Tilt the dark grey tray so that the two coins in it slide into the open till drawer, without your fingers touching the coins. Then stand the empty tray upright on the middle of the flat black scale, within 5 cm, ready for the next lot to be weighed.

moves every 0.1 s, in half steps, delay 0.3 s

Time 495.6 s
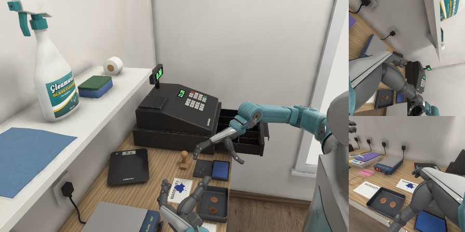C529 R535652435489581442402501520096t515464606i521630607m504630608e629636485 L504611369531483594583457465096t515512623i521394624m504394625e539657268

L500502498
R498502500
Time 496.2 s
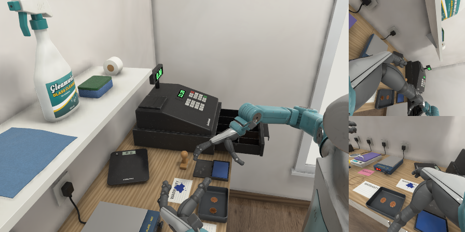C529 R535652435488580442402500520096t515464606i521630607m504630608e629636485 L504611368531483594583457465096t515512623i521394624m504394625e538657268

R484538457t500504503i500493505m500495504
R482552450t500504502i500494504m500495504
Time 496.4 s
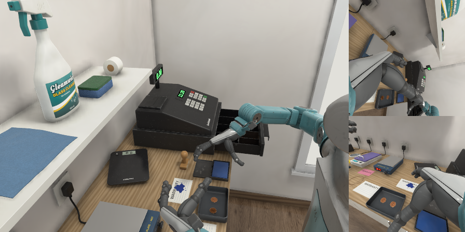C529 R535653434488580442402500520096t515466610i521625611m504627611e629636485 L504611368531483594583457465096t515512623i521394624m504394625e538657268

R483562454500502500500t500503502i500495504m500495504
R487564464t500503502i500495504m500495504
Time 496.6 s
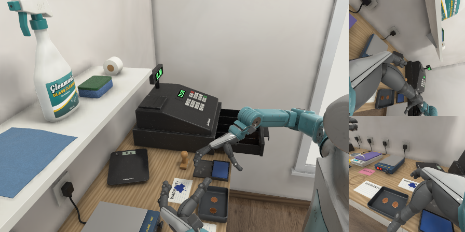C529 R533657429488580442402500520096t515468611i521622614m504625613e626640484 L504611368531483594583457465096t515512623i521394624m504394625e538657268

R493560478i500495504m500495504
R497552489t500503502i500493504m500494504
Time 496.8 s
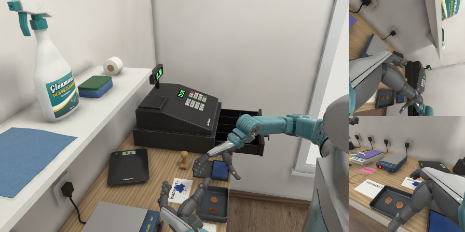C529 R531663424488580442402500520096t515471613i521618617m504621616e623646481 L504611369531483594583457465096t515512623i521394624m504394625e538657268

R499542496t500504502i500492504m500494503
R500532500t500504503i500493504m500494503
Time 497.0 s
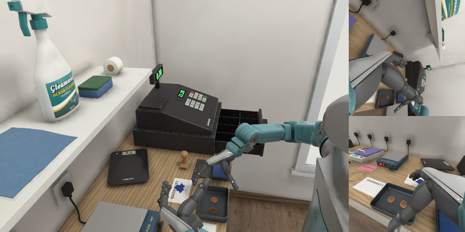C529 R530670421488580442402500520096t515473614i521615619m504618619e622651479 L504611368531483594583457465096t515512623i521394624m504394625e538657268

R500524500t500504503i500495503m500495503
R500518500t500504503i500495502m500495503
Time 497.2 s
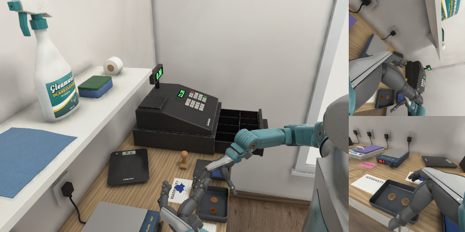C529 R530674421488580442402500520096t515475616i521610622m504614621e623653477 L504611368531483594583457465096t515512623i521394624m504394625e538657268

Rt500505502i500495501m500495502
Rt500506503i500495501m500495502
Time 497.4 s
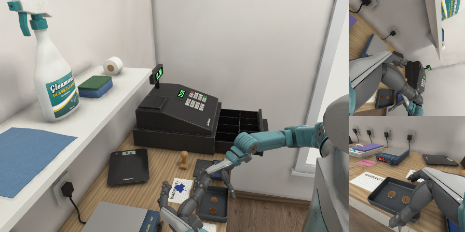C529 R530677421488580442402500520096t515478618i521607624m504611623e624654477 L504611368531483594583457465096t515512623i521394624m504394625e538657268

Rt500506503i500502499m500495500
R500502500t500502501m500495500
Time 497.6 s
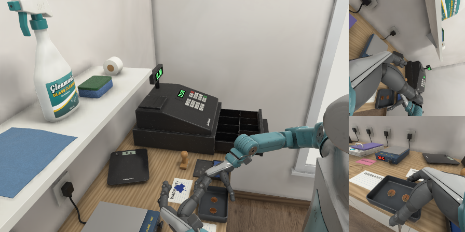C529 R530678421488580442402500520096t515480619i521601626m504608625e624654477 L504611368531483594583457465096t515512623i521394624m504394625e538657268

Rt500500499m500495500
Rt500500499m500494500
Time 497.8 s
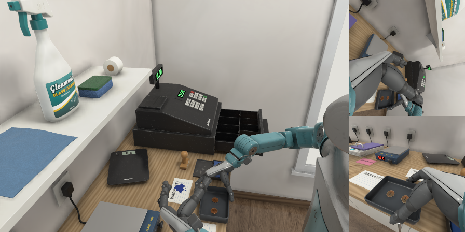C529 R530678421488580442402500520096t515482620i521599626m504604625e624654477 L504611368531483594583457465096t515512623i521394624m504394625e538657268

Rm500494500
Rm500495500
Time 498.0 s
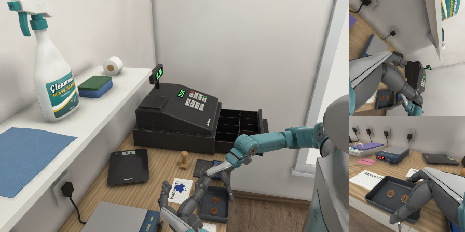C529 R530678421488580442402500520096t515482620i521600626m504601625e624654477 L504611368531483594583457465096t515512623i521394624m504394625e539657268

Rt500499500m500494500
Rt500501500i500503499m500499500
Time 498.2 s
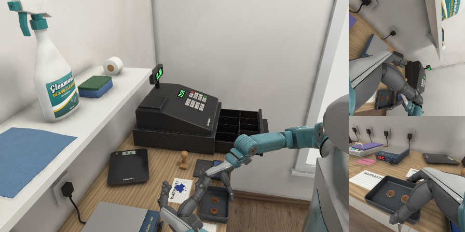C529 R530678421488580442402500520096t515482619i521600626m504597625e624654477 L504611368531483594583457465096t515512623i521394624m504394625e539657268

Rt500512503i500496501m500497500
R500498500t500522505i500489502m500494500
R501494502500500498500t500526505i500486502m500491500
